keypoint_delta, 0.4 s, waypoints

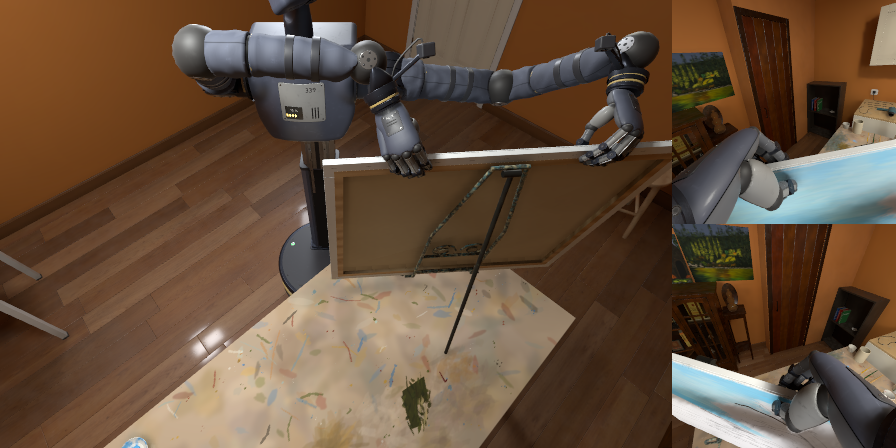R 167 523 503, 53 85 4, 3 3 -100, 9, tips 16 34 124, 21 58 125, 4 59 125, -13 59 121, -27 58 109. L 498 529 519, -50 81 -29, -20 22 96, 10, tips 15 -30 124, 21 -55 125, 4 -55 125, -13 -56 121, -28 -61 109. Camera 1237, -2 83 56, 100 3 0

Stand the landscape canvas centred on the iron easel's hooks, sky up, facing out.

R500499500501500507501500494t500496500i500504499m500504500r500504500l500505500 L498500501498500498504496487t500504500i500496500m500496500r500495500l500498500
